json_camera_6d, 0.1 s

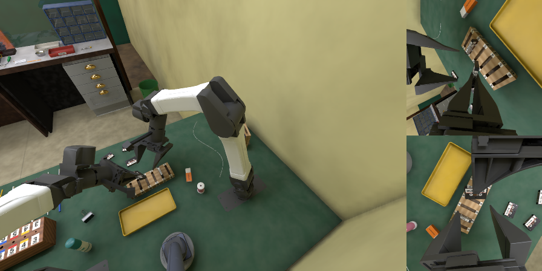R -215 106 621, -25 87 43, -93 -34 15, 64. L -245 147 604, 34 4 94, -40 91 10, 7. Camera 642, 0 -65 -76
{"right": {"position": [-0.215, 0.106, 0.621], "rotation": [-0.274, 0.357, -0.893, -0.928, -0.342, 0.148], "gripper": 0.064}, "left": {"position": [-0.245, 0.147, 0.604], "rotation": [0.854, 0.405, -0.326, -0.395, 0.913, 0.098], "gripper": 0.007}}

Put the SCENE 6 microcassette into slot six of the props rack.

{"right": {"position": [-0.211, 0.111, 0.620], "rotation": [-0.193, 0.415, -0.889, -0.942, -0.331, 0.051], "gripper": 0.035}, "left": {"position": [-0.250, 0.150, 0.601], "rotation": [0.807, 0.476, -0.349, -0.494, 0.868, 0.043], "gripper": 0.000}}
